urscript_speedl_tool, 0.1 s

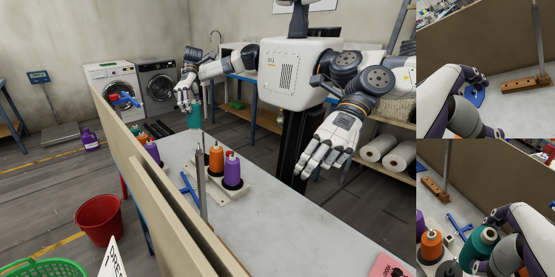R -69 283 738, 21 94 -26, -52 -12 -84, 47, tips 15 14 124, 24 75 125, 6 76 125, -10 42 56, -22 42 51. L 217 298 387, -33 95 0, 59 21 78, 73, tips 15 -3 125, 24 -91 126, 7 -91 126, -10 -40 66, -22 -39 60. Camera 535, -2 49 87, 100 4 0

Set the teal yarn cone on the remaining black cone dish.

speedl(in_tool([0.085, -0.005, 0.039, 0.06, 0.02, 0.02]), a=5) # right
rq_move(169) # right
set_thumb([0.000, 0.000, 0.000]) # right
set_index([0.000, 0.000, 0.000]) # right
set_middle([0.000, 0.000, 0.000]) # right
set_ring([0.000, 0.000, 0.000]) # right
set_little([0.000, 0.000, 0.000]) # right
speedl(in_tool([0.000, 0.000, 0.000, 0.00, 0.00, 0.00]), a=5) # left
rq_move(60) # left
set_thumb([0.000, 0.000, 0.000]) # left
set_index([0.000, 0.000, 0.000]) # left
set_middle([0.000, 0.000, 0.000]) # left
set_ring([0.000, 0.000, 0.000]) # left
set_little([0.000, 0.000, 0.000]) # left
